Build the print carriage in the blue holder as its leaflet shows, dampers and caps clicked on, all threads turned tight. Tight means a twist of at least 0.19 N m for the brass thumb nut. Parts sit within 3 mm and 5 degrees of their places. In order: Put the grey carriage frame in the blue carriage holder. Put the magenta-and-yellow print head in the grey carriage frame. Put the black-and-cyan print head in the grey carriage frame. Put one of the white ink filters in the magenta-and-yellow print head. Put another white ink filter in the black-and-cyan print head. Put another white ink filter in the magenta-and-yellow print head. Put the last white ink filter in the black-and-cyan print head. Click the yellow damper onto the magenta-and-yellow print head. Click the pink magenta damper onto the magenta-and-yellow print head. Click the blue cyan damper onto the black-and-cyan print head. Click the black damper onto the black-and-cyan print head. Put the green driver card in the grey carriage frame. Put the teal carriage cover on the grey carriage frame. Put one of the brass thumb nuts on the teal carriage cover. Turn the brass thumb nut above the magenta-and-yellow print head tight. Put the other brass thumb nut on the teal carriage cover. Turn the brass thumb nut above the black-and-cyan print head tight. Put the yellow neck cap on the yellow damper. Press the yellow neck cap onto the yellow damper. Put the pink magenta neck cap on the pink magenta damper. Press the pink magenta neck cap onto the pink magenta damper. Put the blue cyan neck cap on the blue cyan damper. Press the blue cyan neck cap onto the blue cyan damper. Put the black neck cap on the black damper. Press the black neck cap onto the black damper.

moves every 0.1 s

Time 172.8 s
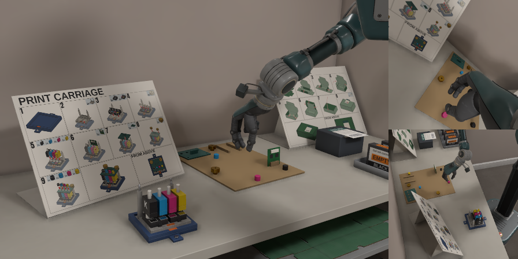C515 R539581516502600497446503584020t515529625i523565626m506564626r490540566l479539560e620490519

R537502542
R537504542500501500500
R536505542
R534506539
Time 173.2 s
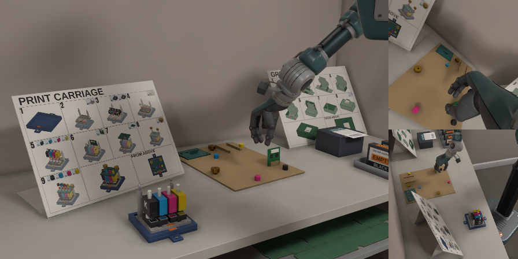C515 R555583534502600496447504585020t515529625i523565626m506564626r490540566l479539560e627476519

R531507535500500499500
R524509527
R517511519
R509511509
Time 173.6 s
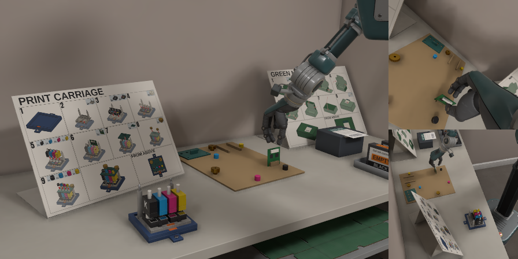C515 R566587546503600496447505585020t515529625i523565626m506564626r490540566l479539560e628472519

R504509502
R501505499
hold
hold
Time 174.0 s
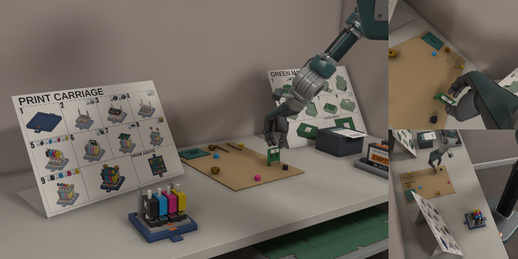C515 R567590547503600496447505585020t515529625i523565626m506564626r490540566l479539560e628474519

hold
hold
hold
R499498498
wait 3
R500495499
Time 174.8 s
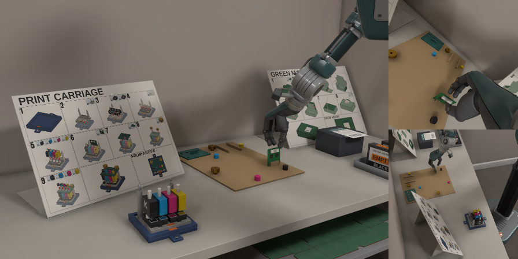C515 R566589547503600496447505585020t515529625i523565626m506564626r490540566l479539560e628474519

R500491499
R499488501
R498490503499500501500
R499500503
